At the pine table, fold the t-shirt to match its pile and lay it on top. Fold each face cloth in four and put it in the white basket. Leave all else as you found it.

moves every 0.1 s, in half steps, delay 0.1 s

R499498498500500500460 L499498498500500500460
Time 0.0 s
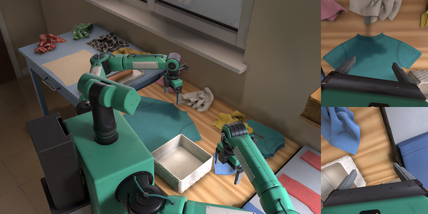C538 R570746455501600500551500414110e592702366 L516749582500600500552501414110e424704593

R504496499500500500460 L495488491500500500460
R514490501500500500460 L489474483500500500460
R527484501500500500468 L480454470500500500461
R537478504 L472438456
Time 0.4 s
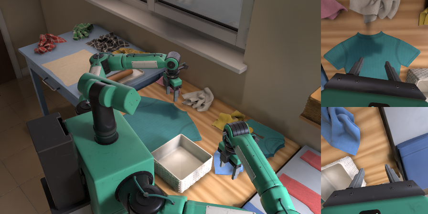C538 R572745455500600500551500414052e592702366 L515746580500600500552500415054e424704593

R542476504 L470428450
R543476506 L468426448
R546476506 L468426448
R545474505 L467426450
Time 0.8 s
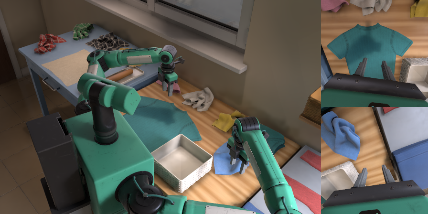C538 R581740457500600500551500414044e591700366 L509731570500600500552500415044e422700593

R543474506 L467424450500502500500e503472497
R543474506 L467426450e505466496
R543476506 L468426448e503456495
R545476505 L468426448e502452493
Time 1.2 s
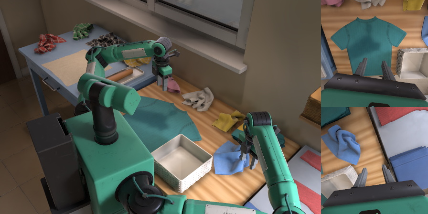C538 R591735458500600500551500414044e592698367 L502716560501600501551500414044e421695592

R545476505 L468426448e500444490
R543474506 L468428448e497440487
R538478505 L472436456e496444485
R529482504 L478450466
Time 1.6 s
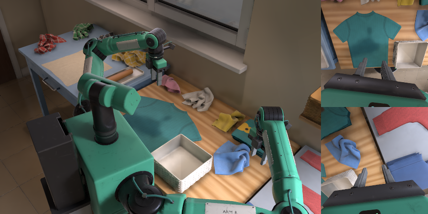C538 R600730460500600500551500414044e592696369 L496701550501600500551500414044e420683590

R517488502 L485470479
R507496499 L494488489
L497496497
R499498498
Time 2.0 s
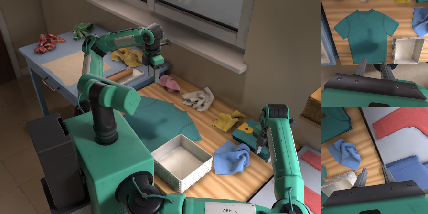C538 R603728460500600500551500414044e592695371 L494696546500600500551500414044e420678589

hold
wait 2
R497498497 L497498497
hold
hold
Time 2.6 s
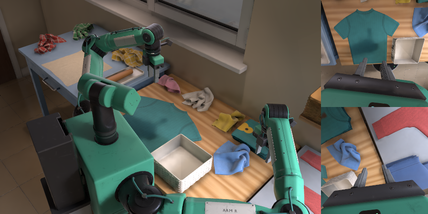C538 R603728460500600500551500414044e592695371 L494695546500600500551500414044e420678589

hold
B500501500
B497506503
L499498498 B492516509
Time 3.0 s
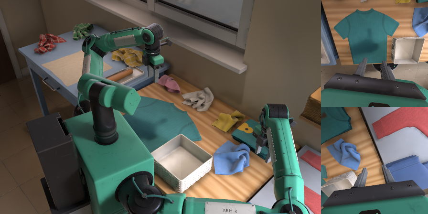C538 R603728460500600500551500414044e592695371 L494695546500600500551500414044e420678589

R494496502500498500500 B486528515
B481538520
B476547524
B473553527
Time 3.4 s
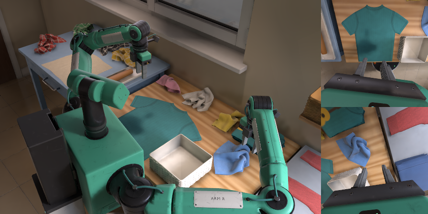C538 R589728475500600500556500417044e584695383 L476695556500600500555500417044e404678594

B470557529
B469560532
B469559532
B471556530
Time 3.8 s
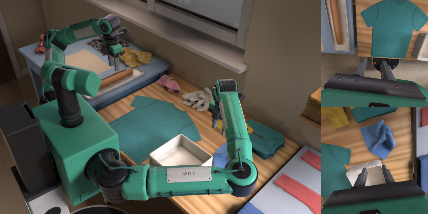C538 R562728501500600500563500422044e565695408 L442695572500600500562500422044e368678603

B473552527
B477545524
B481537519
R503500495 B487526514
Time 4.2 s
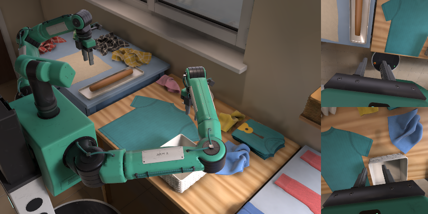C538 R535728522500600500569500427044e546695430 L410695583501600500568499427044e333678609

B493515508
hold
hold
hold
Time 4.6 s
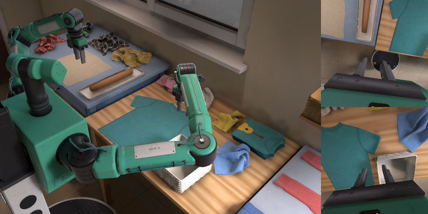C538 R529728527500600500570500428044e539695437 L403695585500600500570500428044e322678610

hold
hold
hold
hold
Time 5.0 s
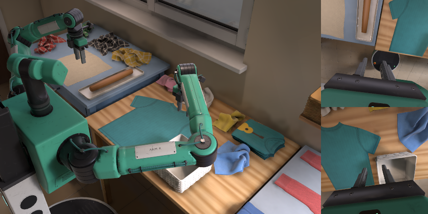C538 R529728527500600500570500429044e539695437 L403695585500600500570500428044e322678610

R503502500 L512506483
R505506503 L526514466
R509512505 L541524446
R513518507 L554532433
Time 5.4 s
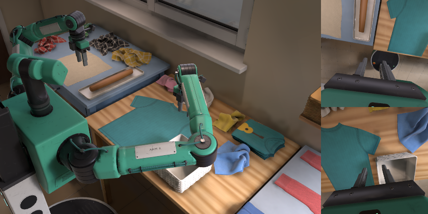C538 R530729527500600500570500428044e539696438 L407697581500600500570500428044e324677611

R515520509 L559538426
R515520509 L559540426500500500500e579474505
R512520508 L557540428e584474502
R511520507 L556540429e587480499
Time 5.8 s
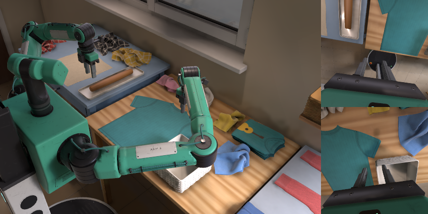C538 R533733530500600500570500428044e539697439 L419706566500600500570501428044e339672612

R511522507 L557542428e593484497
R512522508 L559544429e595488493
R511522507 L557544431e596492489
R509524505 L555548432e598496485
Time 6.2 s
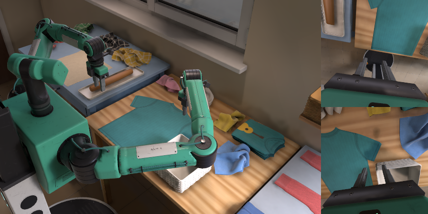C538 R536738531500600500570500428044e539700440 L431715551500600500569500428044e358668611

R509526505 L554546433
R509528505 L554548433
R509526505 L555548435
R508526507 L555550435500500500500
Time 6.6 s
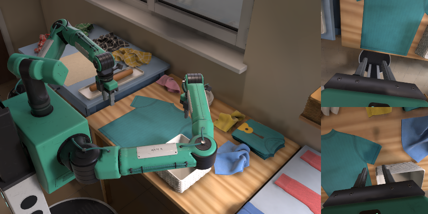C538 R538744533500600500570500428044e539702441 L443725537500600500569500428044e379667607

R507528505 L554552436
R507530505 L554552436e589514461
R507530505 L552554437e584516458
R504532505 L550556438
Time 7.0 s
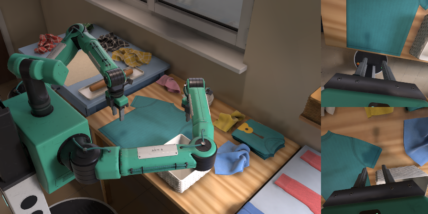C538 R541751534500600500570500428044e539705442 L455737524499600500569501428044e399669599

R504534505 L552558440
R505534503 L552560440
R505536503 L550560441
R504536502 L549560442
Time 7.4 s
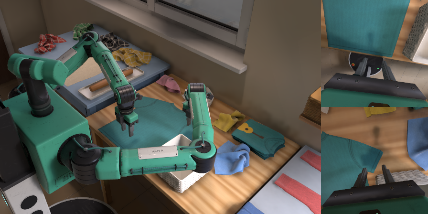C538 R542758535500600500570500428044e539708442 L466749511499600500569501428044e416674589

R501528502 L537550454
R500520503 L528536467
L513518484
hold
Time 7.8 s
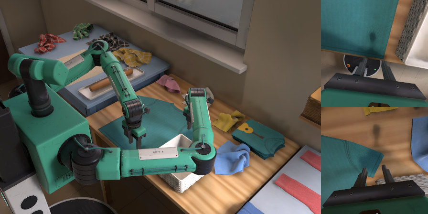C538 R543765535500600500570500428044e539711443 L473759502499600500569501428044e428681580

hold
R499498498
R499498498
hold
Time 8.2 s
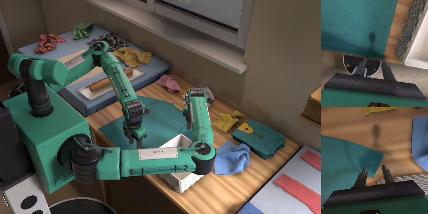C538 R543765535500600500570500428044e539712443 L474759502500600500569500428044e428682580

hold
R497496503 L497498503
hold
R496498501 L496498501
hold
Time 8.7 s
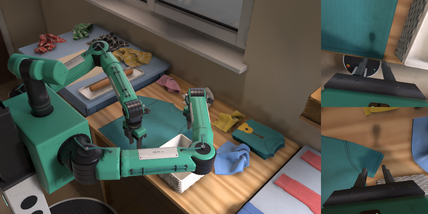C538 R543764536500600500570500428044e539712443 L473759502500600500569500428044e428682580

hold
R498502501 L499506498e502500499
R498506501 L499516498
R497514503 L500526497
R495518504 L499534496
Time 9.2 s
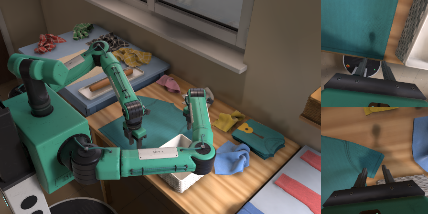C538 R543765536500600500570500428044e538712443 L474761502500600500569500428044e429682579

R495520504 L501538494
R498520504 L501538494
R498520504 L501538494
R495518504 L502536496
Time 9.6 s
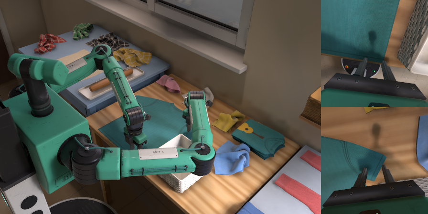C538 R543770537500600500570500428044e538714444 L474769501499600500569501428044e431686578

R495514504 L500530497
R497510503 L497522497
L497510497
hold
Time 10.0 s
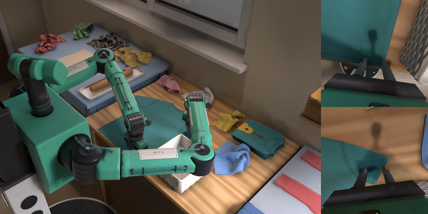C538 R543773537500600500570500428044e538716445 L474776500499600500569501428044e432691577

hold
hold
R497502500 L497502500
R497506500 L497506500
R497506500
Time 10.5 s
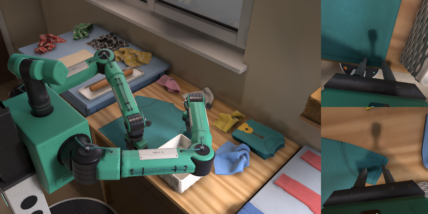C538 R543774537500600500570500428044e538716445 L474776500500600500569500428044e433691577

L498500501
hold
hold
R497502500 L497502500
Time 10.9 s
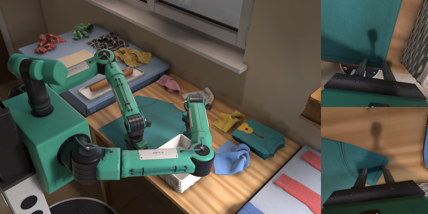C538 R543775537500600500570500428044e538716445 L475777500500600500569500428044e433692577

R497506500 L497506500e502502499
R497506500 Le500498500
hold
hold
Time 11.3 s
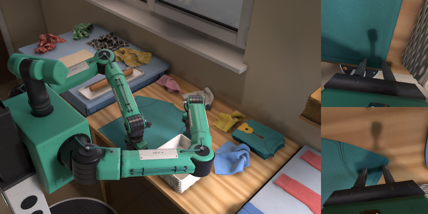C538 R542776537500600500570500428044e538717445 L474778500500600500569500428044e433691577

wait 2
R498504501 L497502500
R498508501 L497504500
R496508501
L498504501500498500500
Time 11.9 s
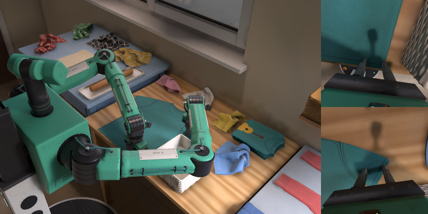C538 R542776537500600500570500428045e538717445 L474778500500600500569500428044e433691577

hold
hold
R497506500501500502490 L498504501500500500490
R497506500501500502490 L497504500500500500490
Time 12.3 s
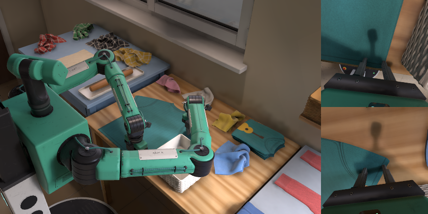C538 R542776537500600500570500428045e538717445 L474778500500600500570500428044e433691577

R497508500500500500490 L497504500500500500490
R497508500500500500490 L497504500500500500490
R497506500500500500490 L498504501500500500490
R497506500500500500490 L500504500500500500490
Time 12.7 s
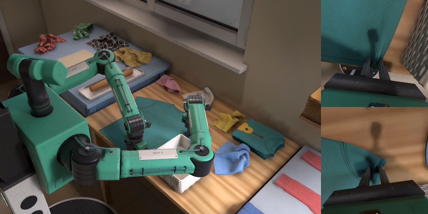C538 R542776538500600500570500428025e538717445 L474778500500600500570500428024e433691577

R497508500500500500490 L500504500500500500490
R497508500501500502492 L497504500500500500493
R497506500501500502493 L497504500500500500495
R499508498500500500495
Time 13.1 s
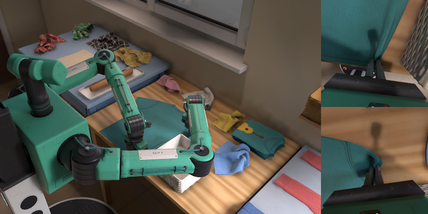C538 R542776538500600500570500428006e538717445 L474778500500600500570501428007e433691577

hold
hold
hold
L498504501499500498490
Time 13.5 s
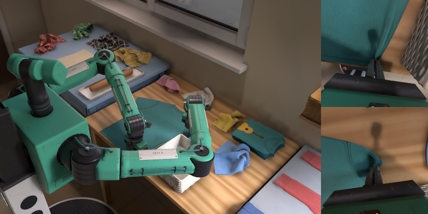C538 R542776538500600500570500428003e538717445 L474778500500600500570501428004e433691577

hold
hold
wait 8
R495498504497500500500 L496498501499500498500
R489486509495500497500 L495492504497500497500
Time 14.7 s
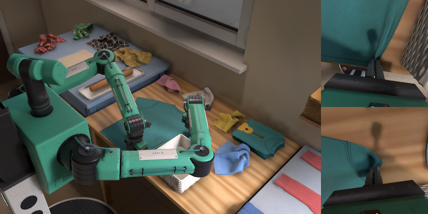C538 R542776538500600501570500428003e538717445 L474778500500600500570500428004e433691577

R481470515494500492500 L492482506493500495500
R477456519492500491500 L488474507491500492500
R475450523491500492500 L486472509491500492500
R476452525491500492500 L489476509492500491500
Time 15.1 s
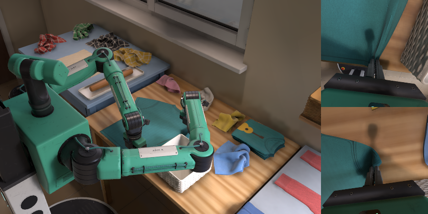C538 R539771540504600496570494428003e537714450 L473775501504600496569495428003e430690581

R476456525491500492500 L489478509490500490500
R475458523491500489500 L488478510490500490500
R472456526488500489500 L486478511487500487500
R470452527487500487500 L486478511486500486500
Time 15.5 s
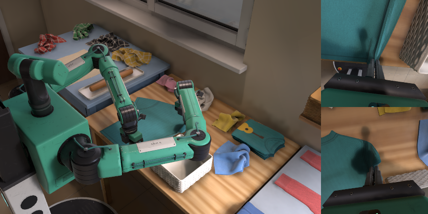C538 R535762545510599490569486429003e535709459 L471770503510599489569485429003e424689588

R470452530487500487500 L486478511485500484500
R470454530487500487500e472452561 L486480511485500484500e453508541
R467462529487500487500e468440562 L486484511483500485500e450512540
R466468531487500487500e462440561 L486486511483500485500
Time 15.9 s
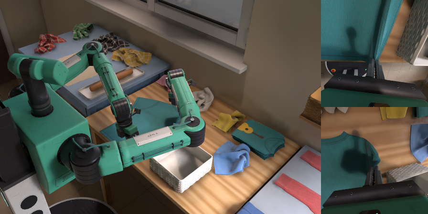C538 R529753552518596481567473431003e531701470 L469766506521596479566470431003e414690596

R466482531486500486500e458456565 L489492509485500484500
R467494532486500486500e453464566 L492498506486500486500
R465510533486500486500e446464567 L492504506486500486500
R465518533486500486500e440472572 L494508505486500486500
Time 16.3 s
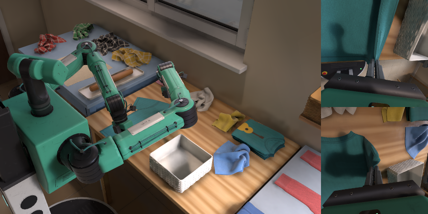C538 R522749558527592471564460434003e522690483 L467764508531590469563456435003e405694603

R464526535486500486500e438492573 L493510503486500486500
R465530533487498484500 L495512504486500486500
R467536529487498484500 L497514503487500487500
R470536527487500487500 L497514500488500489500
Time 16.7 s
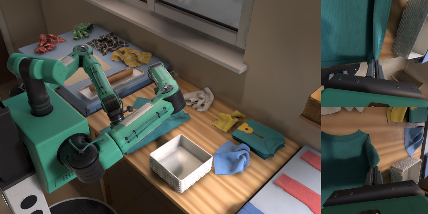C538 R515754566537585462559447439003e510687497 L466766509539583460557444441004e397702609

R476538522487500487500 L499514498488500489500
R480540519490500488500 L500516497490500490500
R480546516490498488500 L500520497491500492500
R483548514490498490500 L500520497491500492500
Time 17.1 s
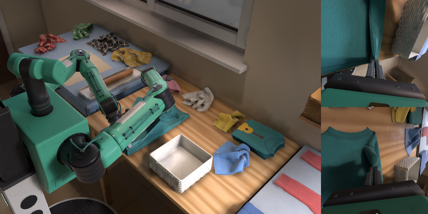C538 R510763571544577454554437444003e500694508 L465770510545576453553435446004e391710611

R486542509491500492500 L500518497494500492500
R493530503494500492500 L500512497495500494500
R497514500
hold
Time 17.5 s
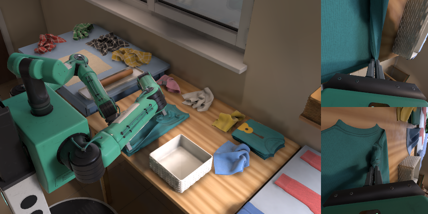C538 R507772574549571449549430449003e492702514 L465774510549571449549430449003e388717612

hold
L500500497
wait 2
L501500494
R502498496 L502500493
